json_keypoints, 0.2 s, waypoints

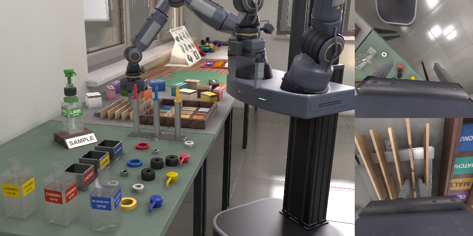R 476 -430 32, 0 0 -100, -72 70 0, 22. L 409 237 259, 0 0 -100, 0 100 0, 110. Base. Camera 1135 1141 495, -46 -84 -29, -87 49 0
{"right": {"points": [476.0, -429.9, 152.1, 491.4, -444.2, 32.1, 461.3, -415.0, 32.1]}, "left": {"points": [409.1, 237.2, 379.3, 408.9, 302.2, 259.3, 408.9, 172.2, 259.3]}, "base": [0.0, 0.0, 0.000]}

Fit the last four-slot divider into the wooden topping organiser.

{"right": {"points": [475.9, -429.6, 152.3, 483.4, -436.2, 32.3, 469.0, -422.3, 32.3]}, "left": {"points": [409.0, 237.3, 379.3, 408.9, 302.3, 259.2, 408.9, 172.3, 259.3]}}
